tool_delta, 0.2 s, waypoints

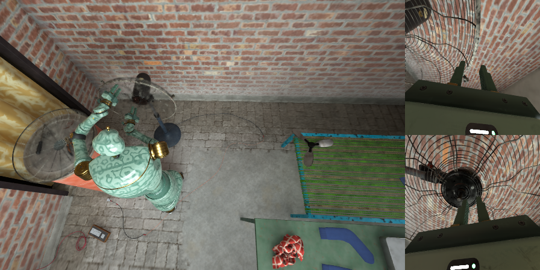R -654 1305 841, 4 -4 100, -51 -86 -1, 19. L -654 1009 827, 39 -2 92, -3 -100 -1, 34. Base. Camera 2359, -4 91 40, 100 4 0

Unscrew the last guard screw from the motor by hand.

R505502520500500500500 L506500524501500501500 B500500500
